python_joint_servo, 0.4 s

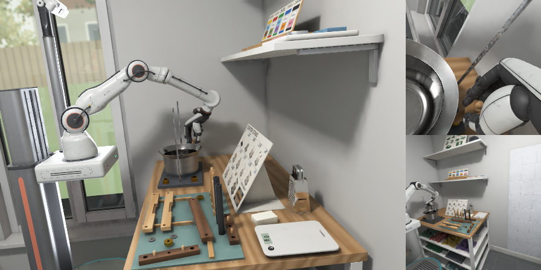R joints -19 51 69 3 97 -154, 587 292 133, -3 -4 -100, -68 74 -1, 9, tips 21 50 176, 35 80 178, 8 82 177, -15 61 79, -31 60 73. Torso joints 586. Base. Camera 591 -1390 554, 3 98 -21, 100 -5 -8
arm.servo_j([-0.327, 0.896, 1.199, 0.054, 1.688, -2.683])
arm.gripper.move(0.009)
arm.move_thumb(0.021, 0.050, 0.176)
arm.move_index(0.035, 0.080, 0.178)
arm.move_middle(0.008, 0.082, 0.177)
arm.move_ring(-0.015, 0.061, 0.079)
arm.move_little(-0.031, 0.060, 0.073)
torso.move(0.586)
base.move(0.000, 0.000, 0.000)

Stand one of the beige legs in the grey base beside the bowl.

arm.servo_j([-0.328, 0.896, 1.203, 0.049, 1.683, -2.678])
arm.gripper.move(0.013)
arm.move_thumb(0.021, 0.048, 0.176)
arm.move_index(0.035, 0.083, 0.178)
arm.move_middle(0.008, 0.084, 0.177)
arm.move_ring(-0.015, 0.062, 0.079)
